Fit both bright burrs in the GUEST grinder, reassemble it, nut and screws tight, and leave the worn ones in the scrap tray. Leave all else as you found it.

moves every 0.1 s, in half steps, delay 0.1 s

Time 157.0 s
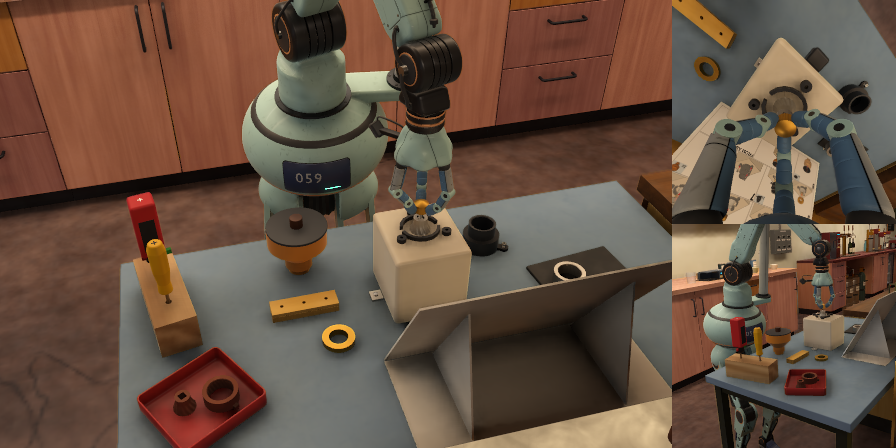C536 R533666493500600500592500540019t500484646i516509646m484509646e499546551

R498504499
R500508500
R500510500
R500510500
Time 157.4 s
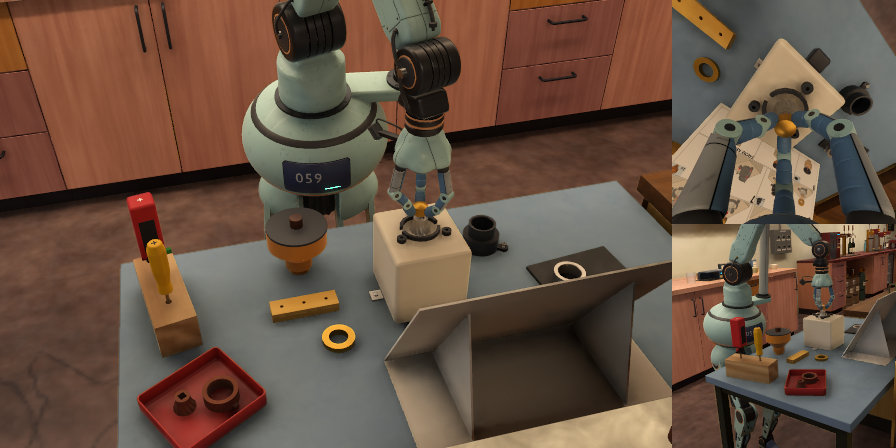C536 R532667493500600500592500539019t500484646i516509646m484509646e500547550

R500510500
R500510500
R500500500
hold
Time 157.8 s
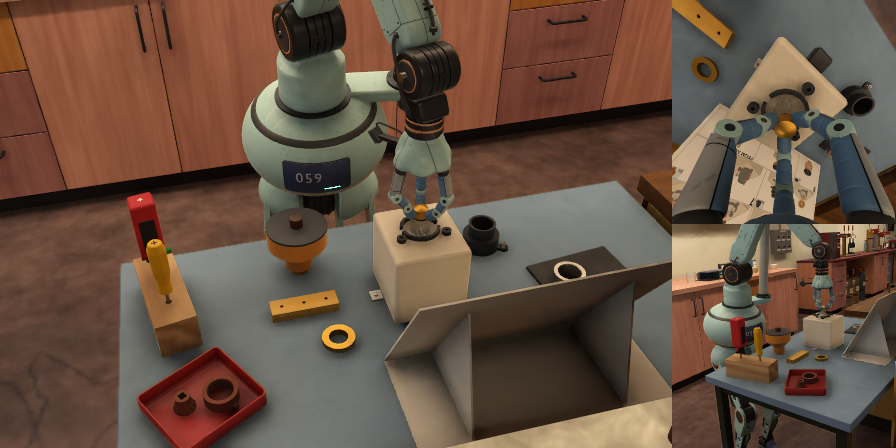C536 R533668493500600500592500539019t500485646i516509646m484509646e500547550

hold
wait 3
R499500502500504500500
R499500502500530500500
R499500502500558500500
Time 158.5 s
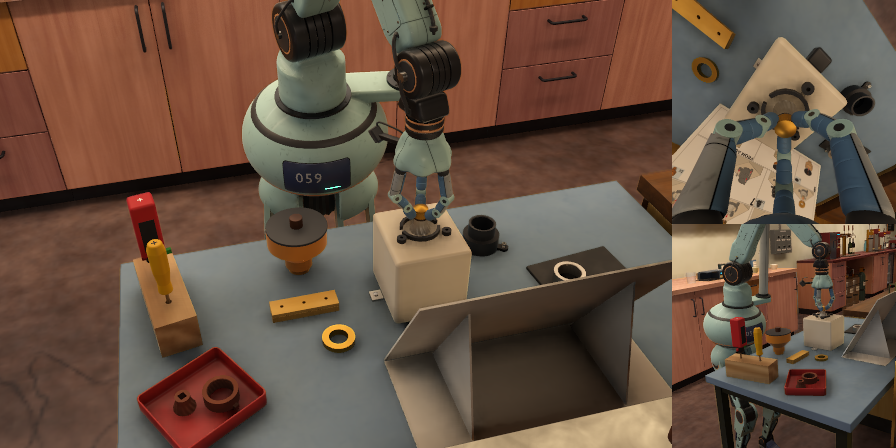C536 R533668493500600500594500535019t500485646i516509646m484509646e500547550

R500500500500580500500
R500500500500596500500
R500500500500602500500
R500500500500602500500i483491491m514490492
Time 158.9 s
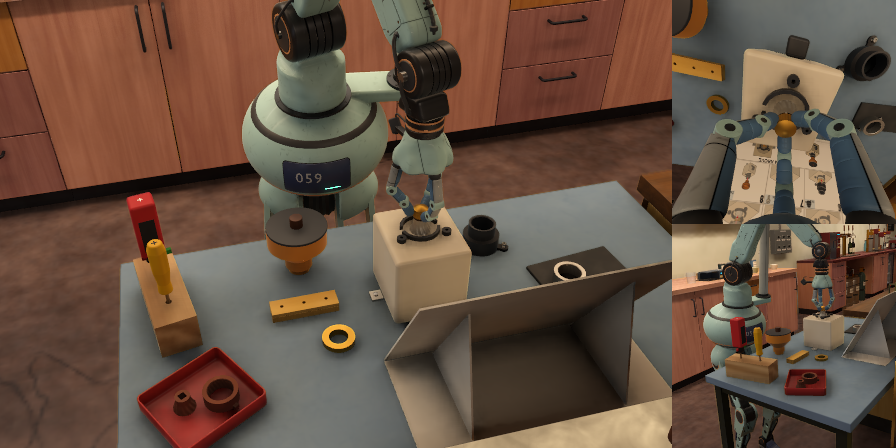C536 R532668493500600500596500473019t500485646i516509646m485510646e500547550

R498500499500602500500
R498500499500602500500
R500500497498600499500
R500500497498602499500
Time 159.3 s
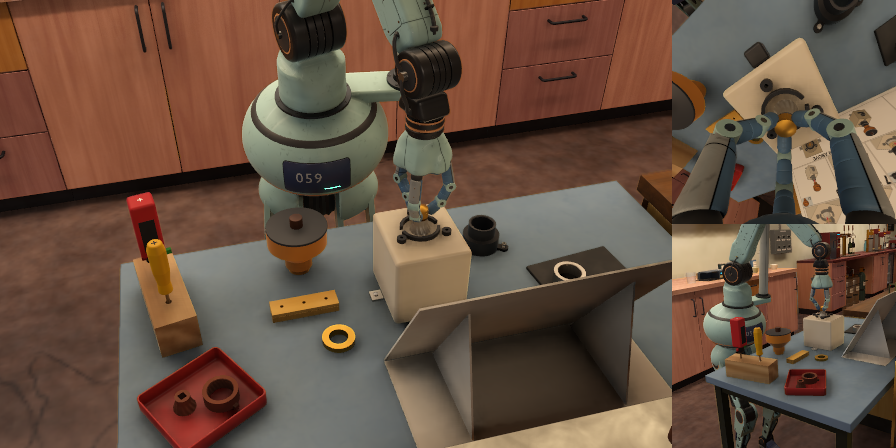C536 R533668494500600500551500414019t500484647i516509646m485509646e500547550

R498500499500604500500
R500500497500600500500
R498500496500602500500
R497500498498602499500
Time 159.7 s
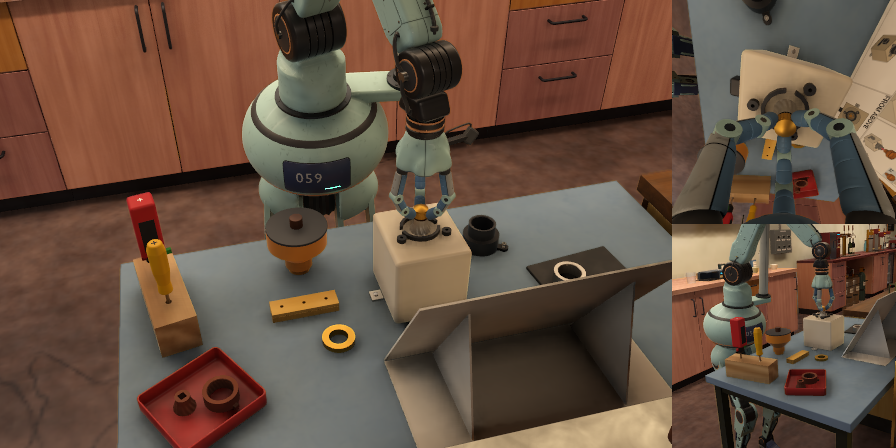C536 R533668494500600500477500403019t500484647i516509646m485509646e500547550

R497502498498602499500
R497500498500600500500
R497500498500602500500
R497502498499602502500
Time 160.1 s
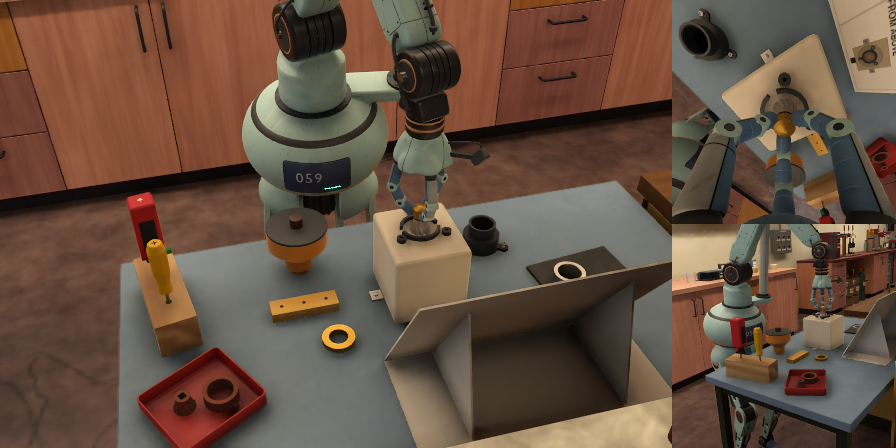C536 R533668494501600500415501447019t500483647i516508646m485508646e500547550

R497500498499602502500
R496500499500602500500
R496500499500602500500
R496500499500600500500
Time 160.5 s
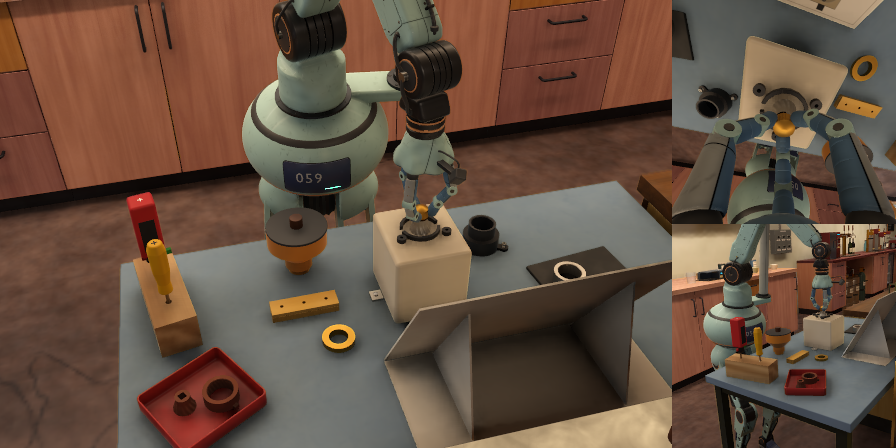C536 R533668494501600500402500520019t500483647i516508646m484507646e500547550

R496500499500590500500
R496500499500572500500
R497500500499542502500
Rt501515493i485492492m516493492
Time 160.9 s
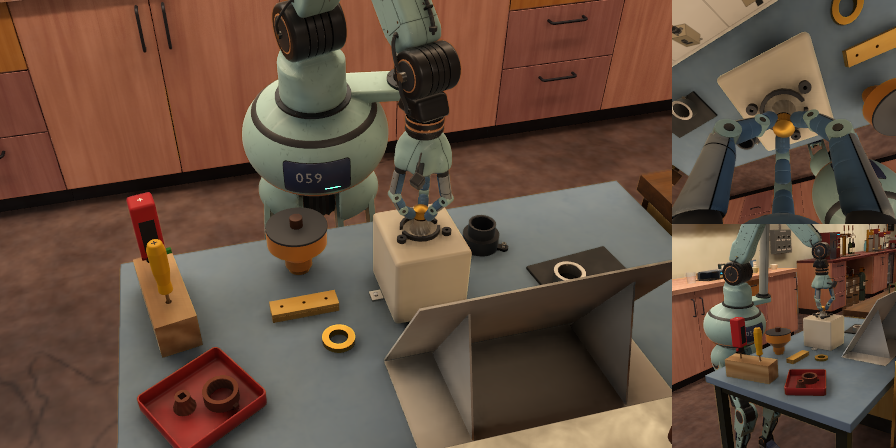C536 R533668493501600500431501573019t500483647i515509646m483507646e500547550

R497500500502502501500
hold
hold
R500500500500500500500
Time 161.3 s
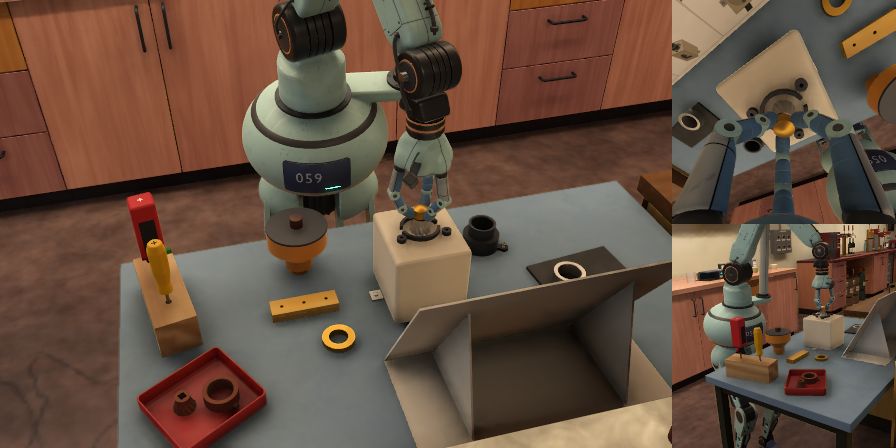C536 R533668493500600500434500575019t500484647i515509646m484508646e500547550

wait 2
Rt501514493i485490492m516493492
Rt501512494i487491493m513494493
R497500500500498500500t500505498i495496498m506497498
R494500501500494500500t500499500i500501500m499500500
R496502502500472500500t500497500i502502500m498501500
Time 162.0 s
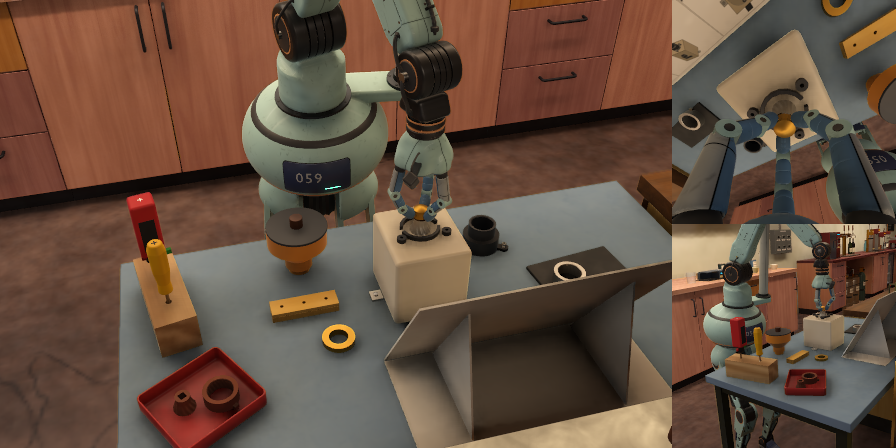C536 R533668493500600500433500574020t500483647i515509647m483508646e500547550

R497502500500442500500t500496500i504503500m497503500
R498500499500416500500t500493499i507503500m495505500
R500500500500400500500t500494499i505502500
R502500501500394500500i503501500m499502500
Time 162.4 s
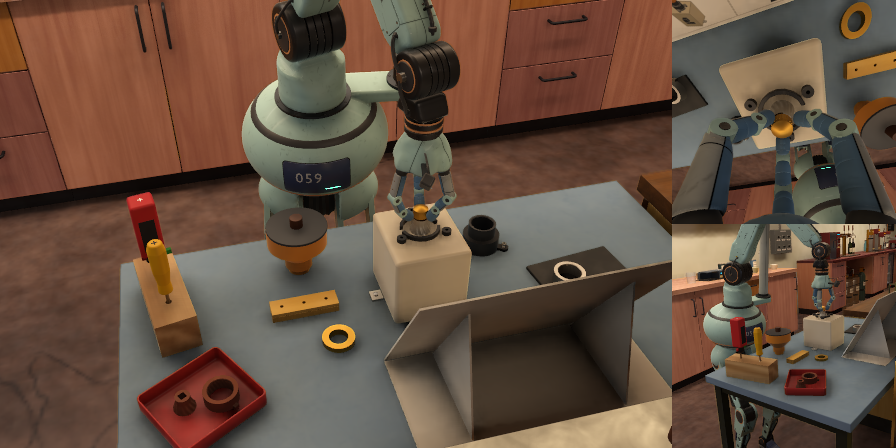C536 R532668493500600500406500534031t500477647i520512647m479511646e500547550

R502500501500394500500t500499500
R500498500500392500500t500501500
R500498500500392500500
R500500500500392500500
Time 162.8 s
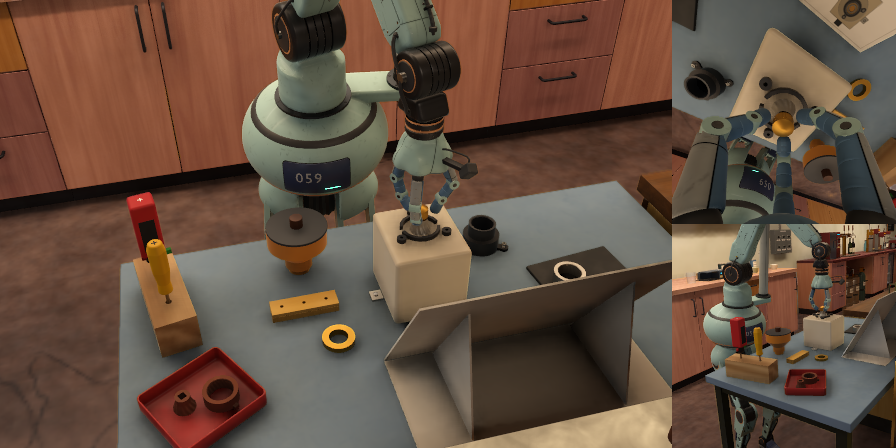C536 R533668493500600500411500455034t500475646i521513647m479512646e500547550

R500500500500392500500
R500500500500392500500
R500500500500392500500
R500500500500392500500
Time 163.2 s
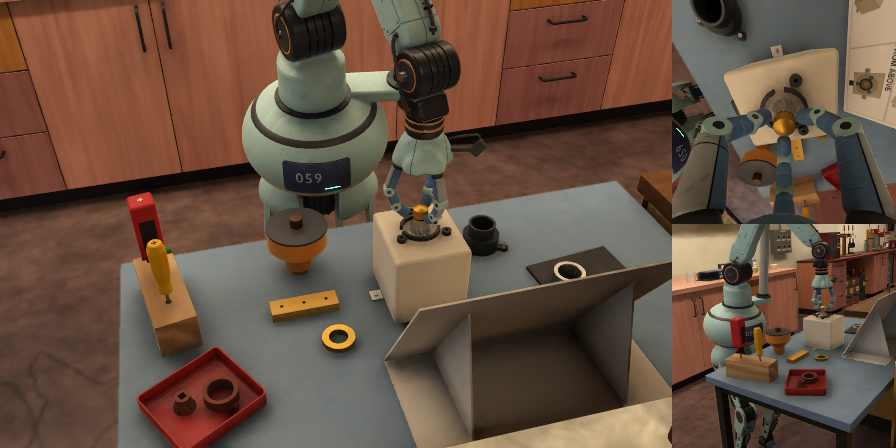C536 R533668494500600500472500404033t500475646i521513647m479512646e500547550

R500498500500392500500
R501498498500392500500
R501500498499392502500
R500500500499392502500
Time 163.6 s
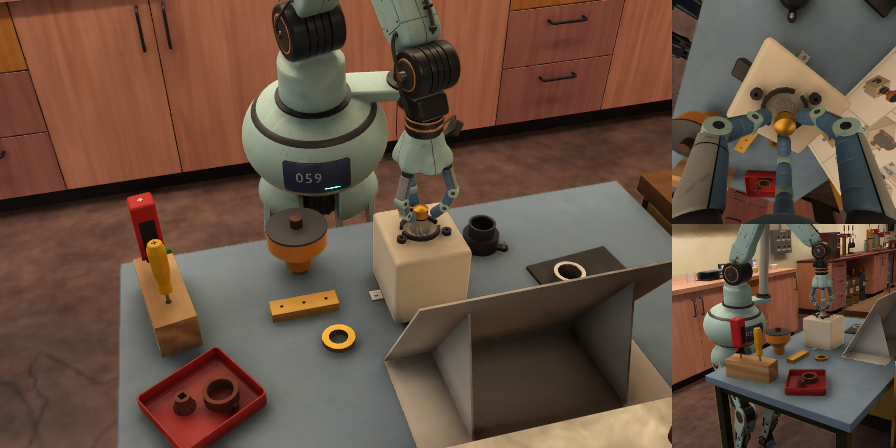C536 R533668493500600500550500413033t500475646i521513647m479512646e500547550

R502500501502392501500
R500500500502394501500
R500500500500392500500
R500500500500392500500
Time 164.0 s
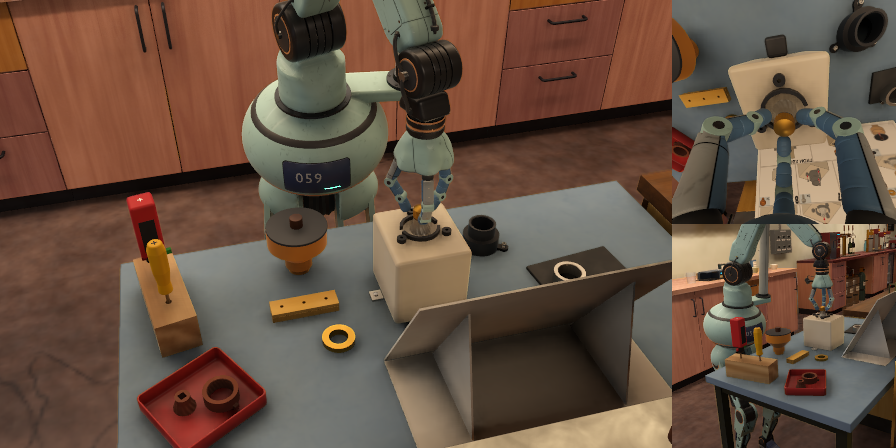C536 R533668493500600500597500476033t500475646i521513647m479512646e500547550

R500498500500392500500
R500498500500392500500
R500500500500392500500
R500500500500392500500
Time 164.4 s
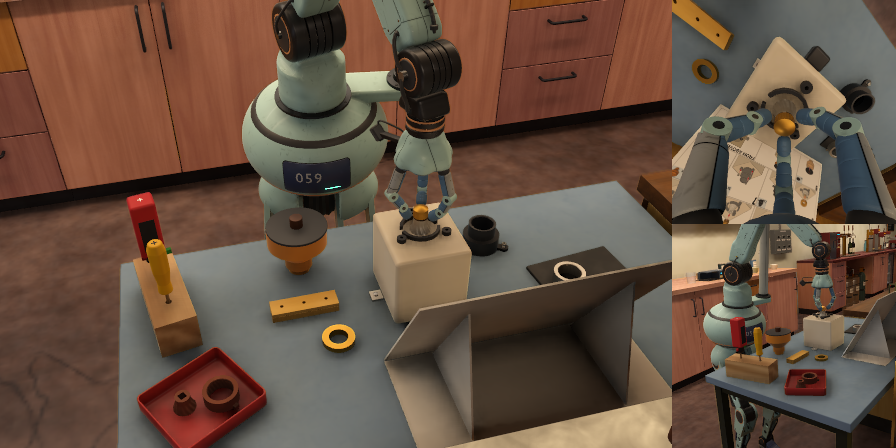C536 R533668493500600500584500555033t500475646i521513647m479512646e500547550

R500500500500392500500
R502500501500392500500
R502500501500394500500
R500500500499404502500
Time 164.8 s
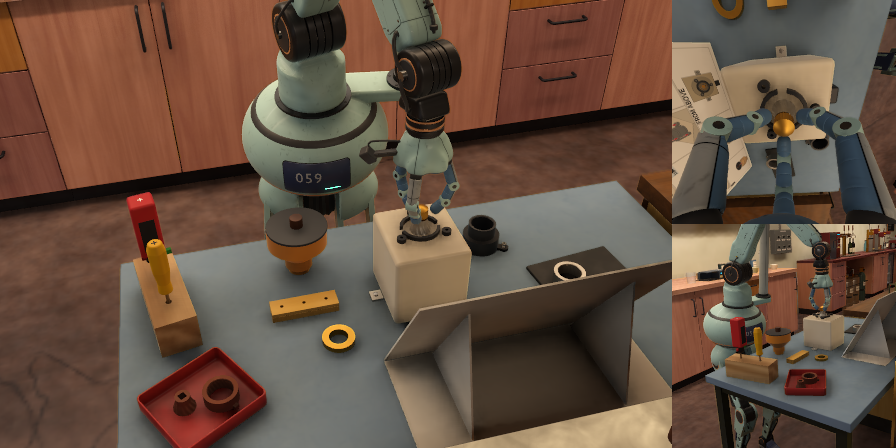C536 R533668494500600500517500599033t500475646i521513647m479512646e500547550

R500498500499418502500
R500498500500450500500
R500500500500482500500
hold
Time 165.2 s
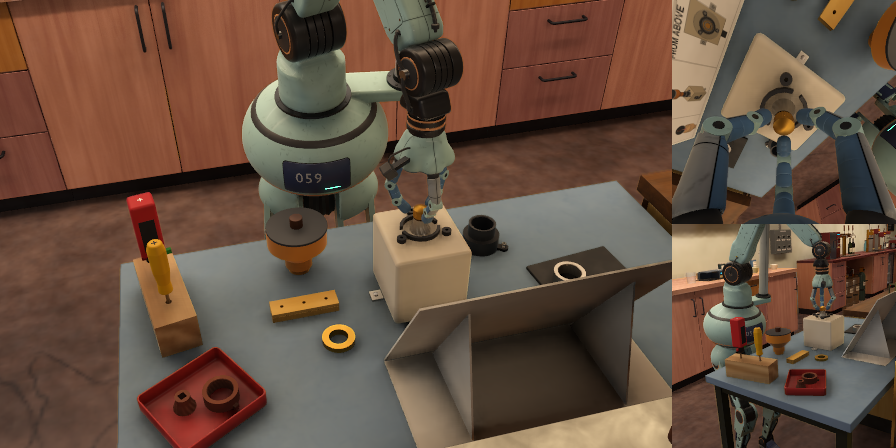C536 R533667494500600500468500595033t500475646i521513647m479512646e500547550

hold
Rt500503500i497498500m502499500
R500500500500502500500t500504500i496497500m504498500
R500500500500504500500t500504500i496497500
R500500500500504500500t500504500i496497500m504498500
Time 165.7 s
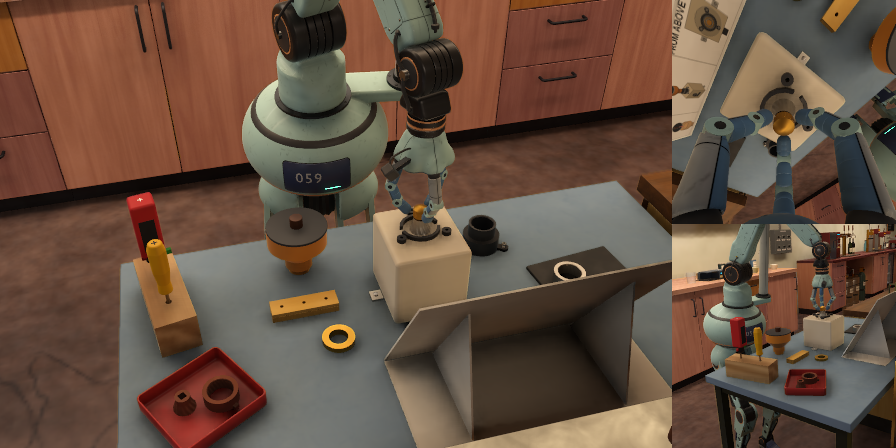C536 R533667494500600500468500595028t500478646i519511647m481511646e500547550

Rt500504500i495498500m504498500
R500500500500508500500t500504500i495498500m504498500
R500500500500534500500t500499500i500500499m501499500
R500500500500562500500t500505498i493496496m505496497
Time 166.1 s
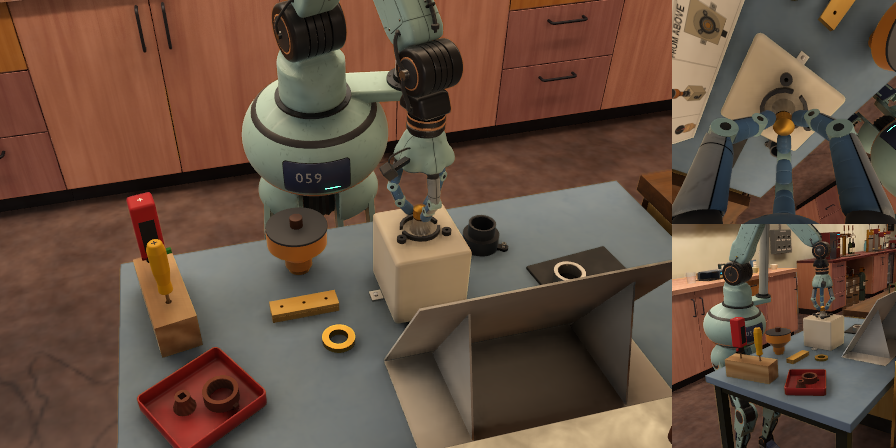C536 R533667494500600500475500597022t500481647i516509648m484510647e500547550

R500500500500586500500t500510495i487493492m511493493
R500500500500600500500t500514494i482491491m515490491
R500500500500608500500t500512494i484493492m513491492
R500500500498608499500t500512494i483492491m514491491
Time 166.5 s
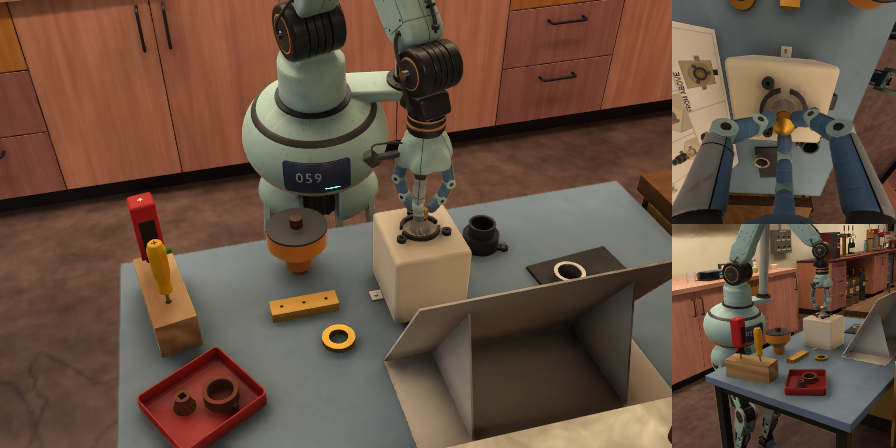C536 R533668494500600500541500591019t500482646i515508646m485509646e500547550

R500500500498606499500
R500498500500606500500m514490492
R500498500500606500500
R500500500500608500500
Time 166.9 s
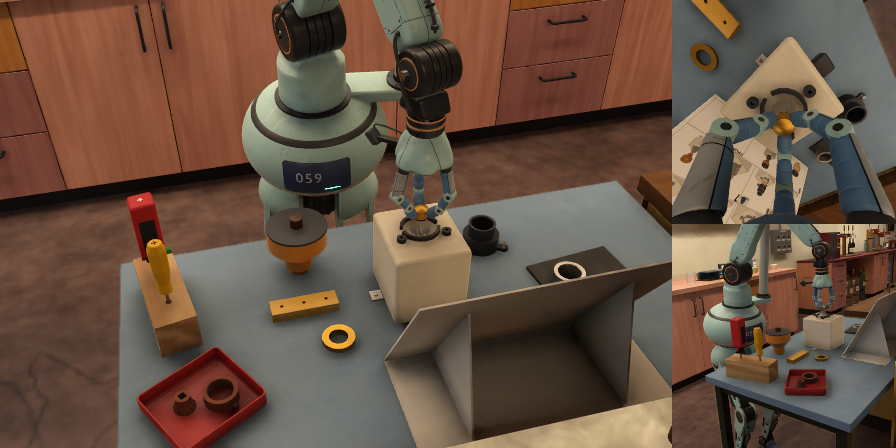C536 R533668494500600500594500533019t500482646i515508646m485509646e500547550

R500498500500606500500
R500498500500608500500
R500500500498608499500
R498500499498606499500
